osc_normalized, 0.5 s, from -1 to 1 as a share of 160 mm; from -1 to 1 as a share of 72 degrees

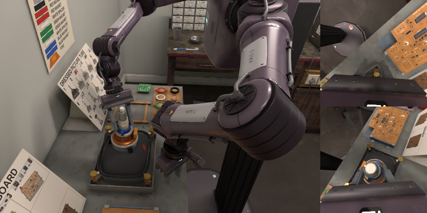R 426 92 219, -24 49 -84, 90 44 0, 50. L 254 283 159, 0 -1 -100, 76 66 -1, 38. Base. Camera 322 775 834, -3 -79 -61, -100 3 2

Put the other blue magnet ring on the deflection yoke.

[-0.002, -0.005, -0.036, 0.000, 0.000, 0.000, -0.20, 0.000, 0.000, 0.000, 0.000, 0.000, 0.000, 0.31, 0.000, 0.000, 0.000]
